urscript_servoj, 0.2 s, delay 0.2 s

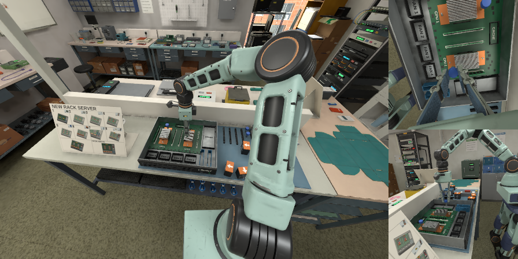R joints 20 41 54 101 -39 59 -39, 497 166 153, 0 0 -100, 100 -2 0, 23. Torso joints 441. Base. Head -1 47. Camera 0 133 697, 68 -1 -73, -2 -100 0
servoj([0.3407, 0.7218, 0.9476, 1.7600, -0.6793, 1.0235, -0.6847])
rq_move(212)
set_torso([0.441])
set_base([0.000, 0.000, 0.0000])
set_head([-0.0182, 0.8201])

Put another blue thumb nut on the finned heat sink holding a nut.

servoj([0.1674, 0.8245, 0.9674, 1.6222, -0.7423, 1.0989, -0.8583])
rq_move(232)
